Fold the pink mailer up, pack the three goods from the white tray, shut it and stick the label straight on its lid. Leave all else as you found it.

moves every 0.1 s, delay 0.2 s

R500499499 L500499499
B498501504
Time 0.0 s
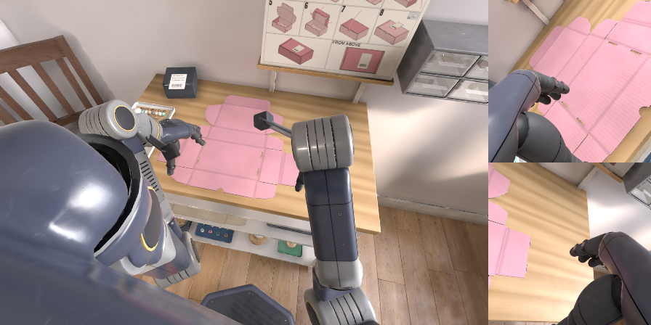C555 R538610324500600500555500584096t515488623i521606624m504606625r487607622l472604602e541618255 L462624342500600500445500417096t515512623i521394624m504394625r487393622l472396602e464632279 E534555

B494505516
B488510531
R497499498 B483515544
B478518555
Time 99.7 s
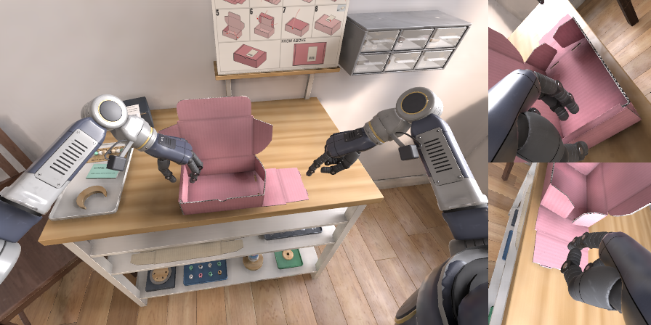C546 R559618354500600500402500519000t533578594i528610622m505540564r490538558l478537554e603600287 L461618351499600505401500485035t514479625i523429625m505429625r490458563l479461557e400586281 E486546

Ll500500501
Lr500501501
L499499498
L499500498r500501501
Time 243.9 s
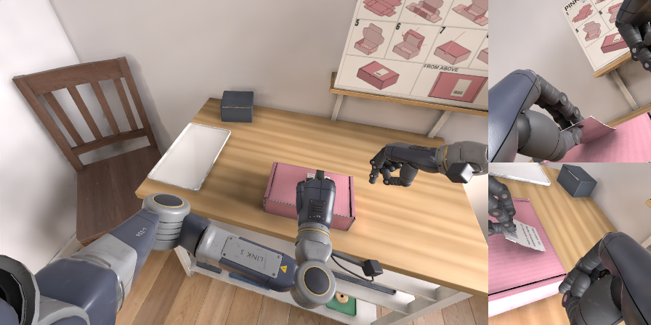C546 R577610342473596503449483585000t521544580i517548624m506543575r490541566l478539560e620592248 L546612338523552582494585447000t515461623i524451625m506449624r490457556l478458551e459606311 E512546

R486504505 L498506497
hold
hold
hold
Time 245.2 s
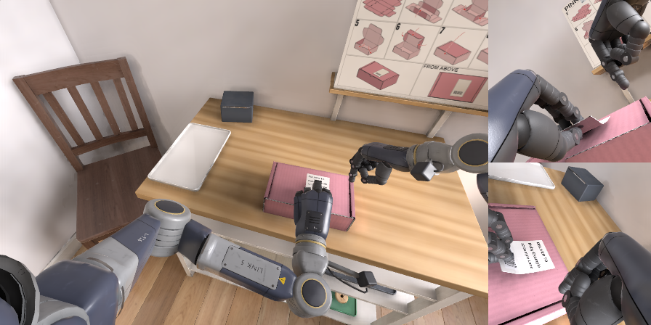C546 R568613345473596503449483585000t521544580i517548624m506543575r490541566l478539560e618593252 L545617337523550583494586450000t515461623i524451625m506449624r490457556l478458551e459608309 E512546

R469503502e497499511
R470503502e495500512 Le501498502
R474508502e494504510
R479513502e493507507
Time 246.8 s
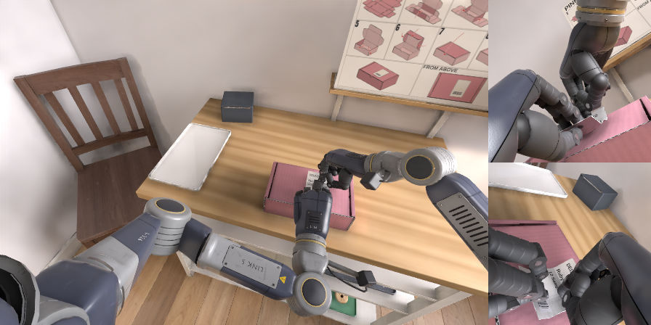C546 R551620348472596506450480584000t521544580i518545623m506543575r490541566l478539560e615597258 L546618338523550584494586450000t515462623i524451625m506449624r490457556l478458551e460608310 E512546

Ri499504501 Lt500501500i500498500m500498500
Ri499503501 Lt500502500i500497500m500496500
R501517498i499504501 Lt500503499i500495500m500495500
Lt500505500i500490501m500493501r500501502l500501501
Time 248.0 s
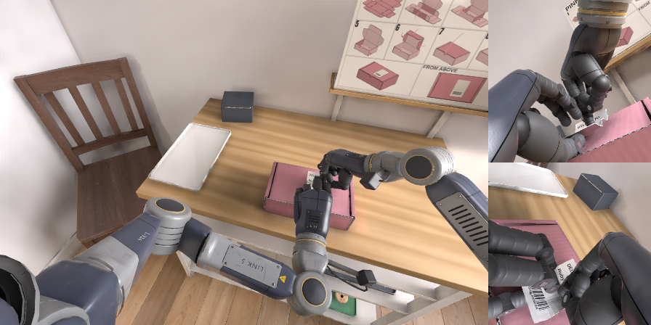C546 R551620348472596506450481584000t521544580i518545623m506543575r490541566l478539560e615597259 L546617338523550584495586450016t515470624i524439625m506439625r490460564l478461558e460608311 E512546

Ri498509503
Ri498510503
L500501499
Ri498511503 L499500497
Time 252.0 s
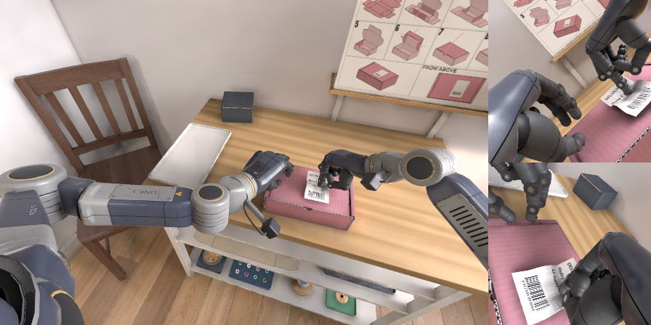C546 R551620348472596506450480584000t521544580i517548624m506543575r490541566l478539560e615597258 L523612348539581544445559441015t515468625i524439625m506439625r490460566l479461559e410581312 E512546

R498506503498499499500 L499519501
R498505502 L500513500
Ri497514503
Lt501509502
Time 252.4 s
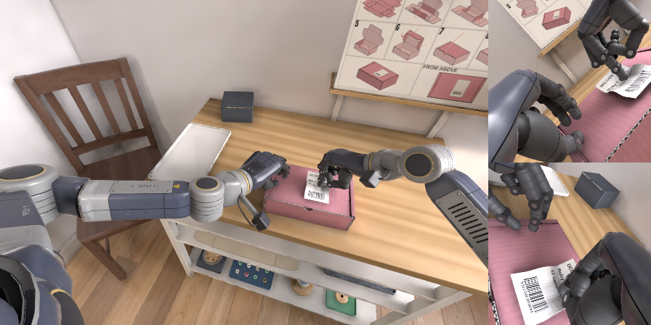C546 R551620348473596504449482584000t521544580i517548625m506543575r490541566l478539560e614596260 L522618350540582541442557442010t515464623i524439625m506439625r490460566l479461559e408583309 E512546

Lt501511503
Ri498511502 Lt501512503
R498506495 Lt501514503
R496506488i498510502 Lt501515504
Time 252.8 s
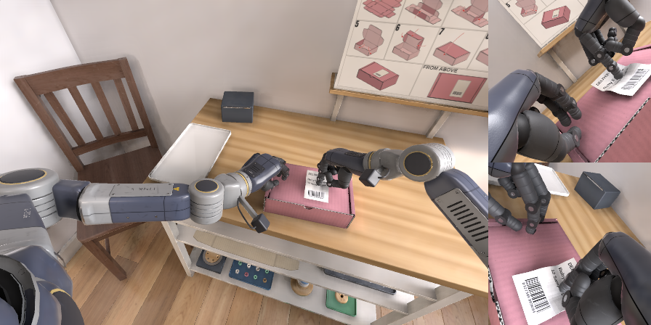C546 R551620348473596504449482584000t521544580i517550625m506543575r490541566l478539560e615596260 L522619350540582541442557442007t515461622i524439625m506439625r490460566l479461559e408584309 E512546

R494506483e503504489 Lt501516504
R493506480i499505501e503504488 Lt501517504
R494506480i500499499e502505487 Lt501519504
R495506481i500497499e501505488 Lt501520504
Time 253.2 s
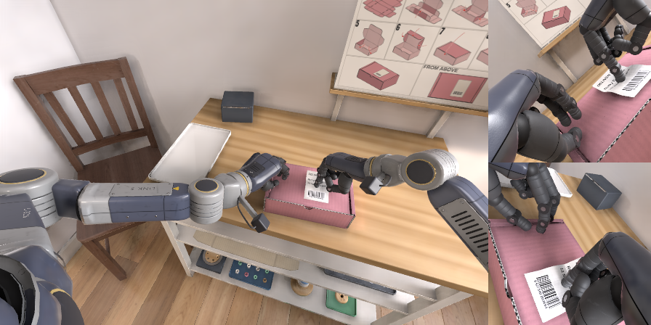C546 R549620343473596505449482584000t521544580i515559627m506543575r490541566l478539560e615597256 L522619350541582541442557442008t515462622i524439625m506439625r490460566l479461559e408584309 E512546

R499505494i500494498 Lt501521504
R504504513i500495499 Lt500522504
R508504524i500496499 Lt500523504
R509504527i500499499 Lt500524504
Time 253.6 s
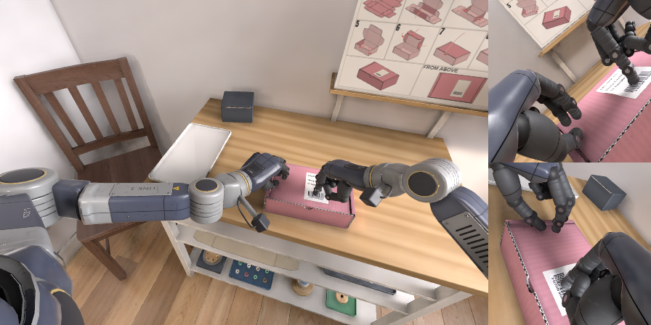C546 R548620340473596504449482584000t521544580i516554626m506543575r490541566l478539560e616598253 L522619350541582541442558442009t516462623i524439625m506439625r490460566l479461559e408584309 E512546

R510505528 Lt500525504
R509505527e496493517 Lt500526504
R507504519i499505501 Lt500526504
R504505509 Lt500527503
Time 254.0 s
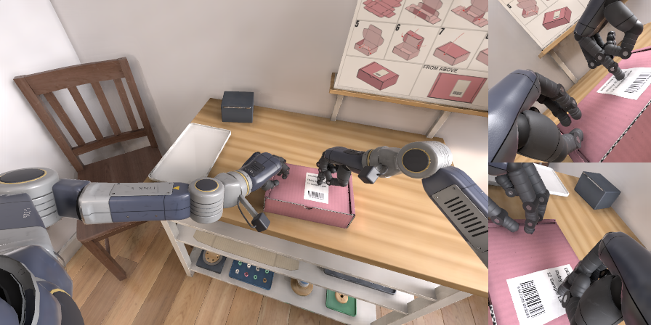C546 R551620351473596503449483584000t521544580i518544623m506543575r490541566l478539560e614596261 L522619350541582541443558442010t515464623i524439625m506439625r490460566l479461559e408584309 E512546

Ri499507502 Lt500528503
Ri498508502 Lt500529503
Ri498509502 Lt500529503
R506505496i498510502 L500509500t500530502
R512505490i498511503 Lt500531502
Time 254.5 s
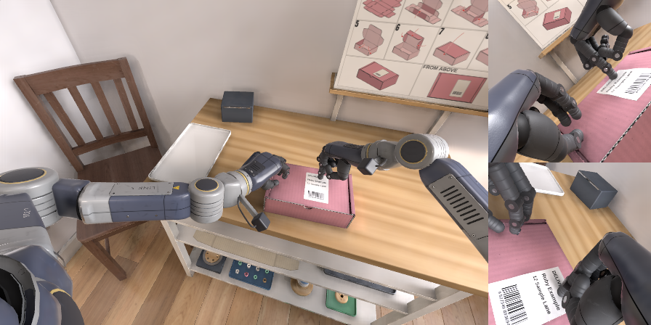C546 R552620355473596503449483584000t521543580i518543623m506543575r490541566l478539560e613594265 L522618350541582541443558442010t515464624i524439625m506439625r490460566l479461559e408584309 E512546

R510505482i498511503
R502506475i498510502 Lt499532503
R495506471e505507479
R492506471i499505500e504506480
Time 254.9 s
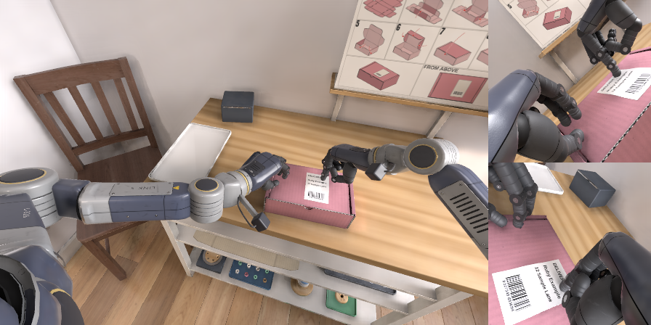C546 R555620351473596504449482584000t521544580i516554626m506543575r490541566l478539560e615596260 L523618350541581541443558442011t516465623i524439625m506439625r490460566l479461559e408584309 E512546

R488506476i499502500e501506486 Lt499532503
R483505482i499500499e499505494
R479505492i500499499e497502505
R476505502i500498499e495499515
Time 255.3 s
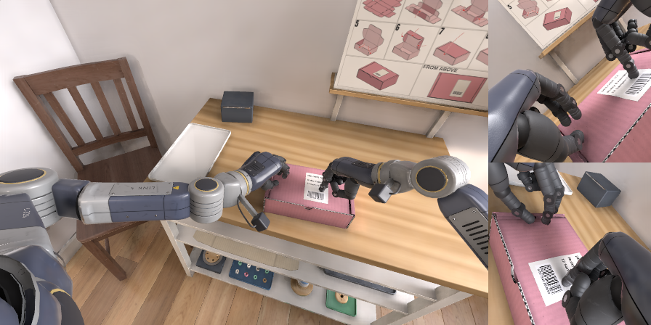C546 R551620340473596505449482584000t521544580i515559627m506543575r490541566l478539560e616598252 L522618350541581541443558442012t516466624i524439625m506439625r490460566l479461559e408584309 E512546

R482504512i500498499e495497520 Lt500532502
R494504521i500499499e495496520
R503504527i499505501e495495519
R508504528i499506501e495494518 Lt500533501
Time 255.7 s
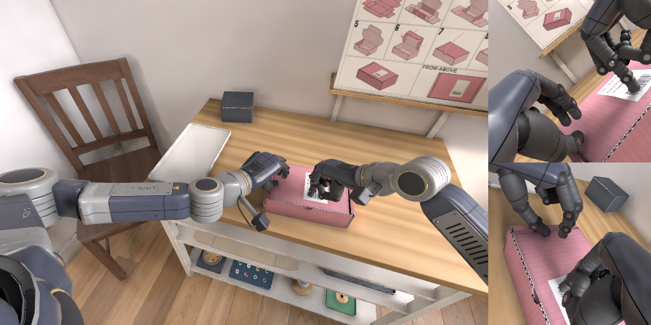C546 R543620340473596504449482584000t521544580i517548624m506543575r490541566l478539560e615598257 L522618350541581541443558442012t515465624i524439625m506439625r490460566l479461559e408584309 E512546

R509503528i499506501e494494517
R508504528i499507502e493495517 Lt499533502
R506504519e495497512
R503504508i498511503e498500504
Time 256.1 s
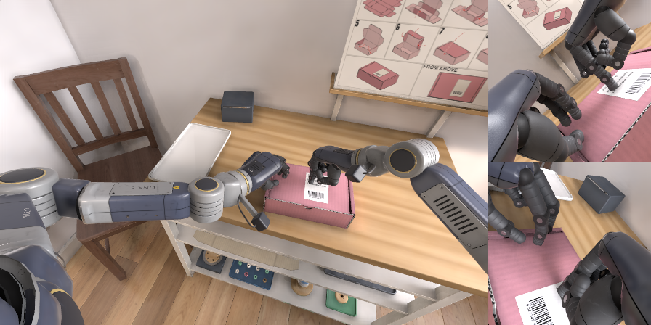C546 R545620352473596503449483584000t521544580i518545623m506543575r490541566l478539560e612595265 L522618350541581541443558442012t516466623i524439625m506439625r490460566l479461559e408584309 E512546

Ri497512503e499501500 Lt499533503
Ri497513503
R501505500i498510502
Ri498511502 Le501513495
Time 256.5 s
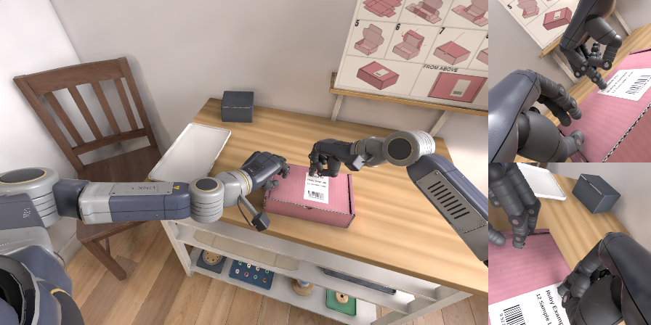C546 R546620357473596503449483584000t521544580i518545624m506543575r490541566l478539560e611593268 L522618350541581541443558442012t516466623i524439625m506439625r490460566l479461559e408584309 E512546

Ri498512503 Le500528486
Le502538480
Ri497513503 Le504539478
Ri497513503 Le507538477
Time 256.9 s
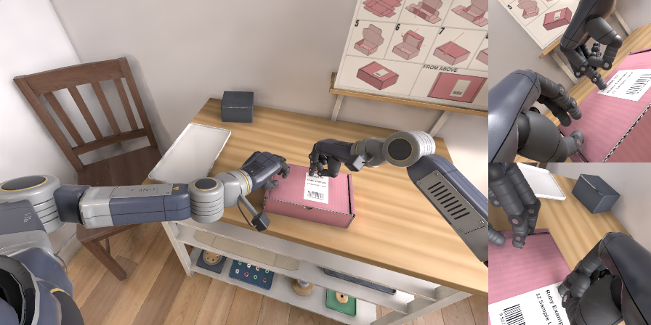C546 R546620357473596504449483584000t521544580i517546624m506543575r490541566l478539560e611594268 L522618350541581541443558442012t515466623i524439625m506439625r490460566l479461559e408589306 E512546

Ri497514503 Le509537476
Ri497514503 Le512536475
Lt500532503e515535474
Ri497514503 Lt500531503e517533473
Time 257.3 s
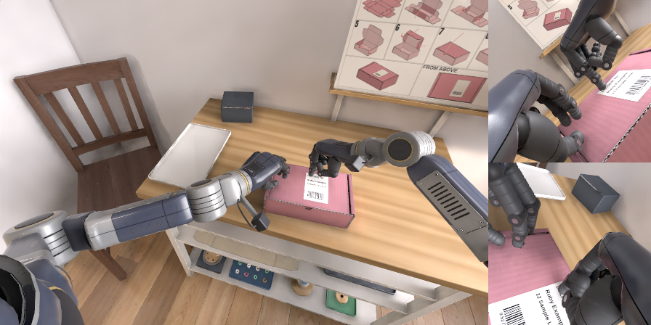C546 R547620357473596504449482584000t521544580i517548624m506543575r490541566l478539560e611594268 L522618350541581541443558442012t515466623i524439625m506439625r490460566l479461559e411608295 E512546

Ri497514503 Le520531473
Ri497514502 Le522529472
Le522525475
hold
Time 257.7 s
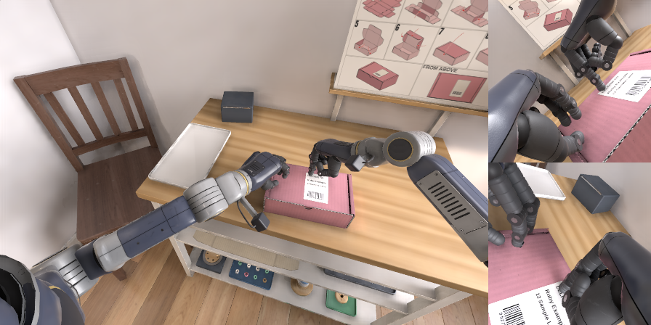C546 R547620357473596504449482584000t521544580i517549625m506543575r490541566l478539560e611594268 L522618350541581542443559442013t515466624i524439625m506439625r490460566l479461559e417618287 E512546

hold
Ri498509501
hold
Ri498508501
R503497498 L499502500t500540499i500491500m500491500
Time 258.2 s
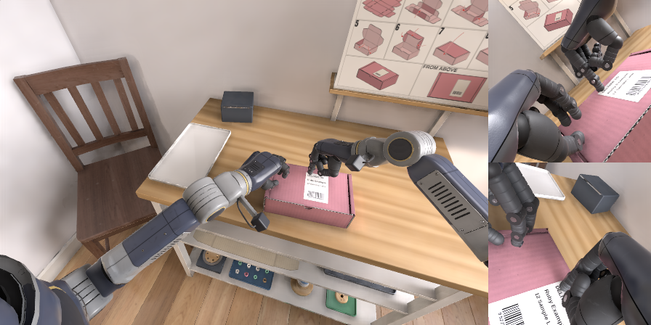C546 R547620357473596504449482584000t521544580i516552626m506543575r490541566l478539560e611594268 L522618350541581542443559442013t515466624i524439625m506439625r490460566l479461559e422624281 E512546

R511478494 L496485500t500549496i500483500m500482500
R522466489i500501500 L488473499498499502500t500546495i500483500m500483500
R534473481i501494499e516489480 L475473498498497503500t500525495m500489500
R541482476i501494498e516495472 L465476498497497503500t497504498
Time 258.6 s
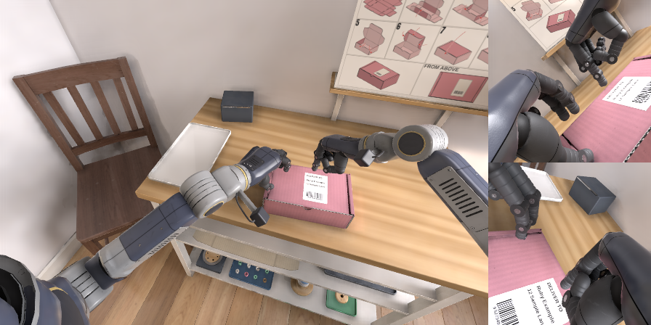C546 R550613355473596503449483584000t521544580i516555627m506543575r490541566l478539560e612592266 L521613349540582540443557441058t517500625i524427625m506426625r490460566l479461559e422622283 E512546

R544486475i501496499e513499471 L461479498496497504500t499482503
R545489476e511498473 L460481499496496504500t499476503
R545489477i500499500e509498474 L460481500496496503500t501479502
R544488477e507498476 L469485499497497503500t500488500
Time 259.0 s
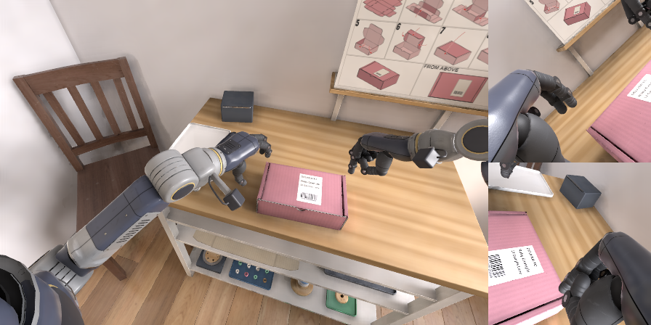C546 R569606345473596504449483584000t521544580i517549625m506543575r490541566l478539560e619589256 L505603349534586538443551436069t515504623i524420625m506420625r490460566l479461559e413615286 E512546

R544488477e507495478 L485493498t500495500
R536491481
R517495490 L500500500
R503499498
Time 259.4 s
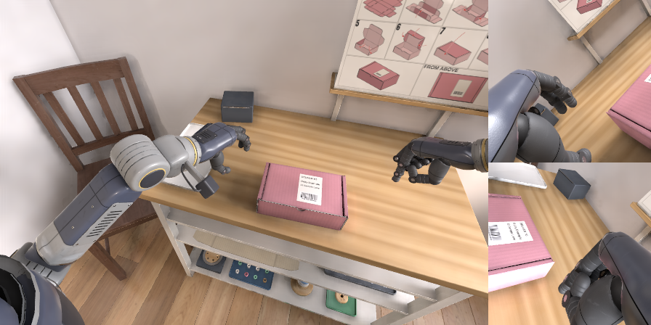C546 R589601335473596504449483584000t521544580i517548625m506543575r490541566l478539560e623588244 L495598349530588537444547432052t515487624i524420625m506420625r490460566l479461559e406610285 E512546

hold
hold
hold
hold
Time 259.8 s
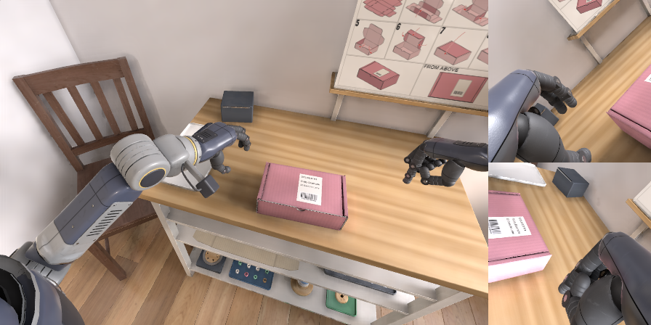C546 R591600334473596503449483584000t521544580i517548625m506543575r490541566l478539560e624588242 L495598349530588536444547432052t515487624i524420625m506420625r490460566l479461559e406610285 E512546

L499499498
R500500499 L499499497
hold
hold
hold
